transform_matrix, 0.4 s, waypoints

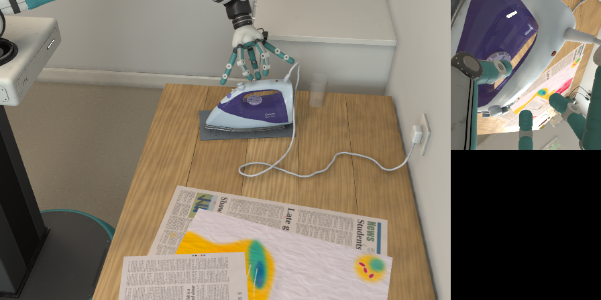R 733 277 931, 34 -58 -74, 0 -79 62, 60, tips 0 -38 147, 112 -36 130, 22 30 147, -22 31 146, -111 -36 131. Camera 787 -1098 1833, -8 75 -66, 99 11 -1
matrix: 0.939 0.005 0.344 0.733 0.215 -0.788 -0.577 0.277 0.268 0.616 -0.741 0.931; gripper: 0.060; thumb: 0.000 -0.038 0.147; index: 0.112 -0.036 0.130; middle: 0.022 0.030 0.147; ring: -0.022 0.031 0.146; little: -0.111 -0.036 0.131

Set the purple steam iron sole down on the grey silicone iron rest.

matrix: 0.935 0.011 0.354 0.729 0.223 -0.796 -0.563 0.286 0.276 0.605 -0.747 0.999; index: 0.113 -0.037 0.128; middle: 0.023 0.031 0.147; ring: -0.023 0.031 0.146; little: -0.113 -0.037 0.130
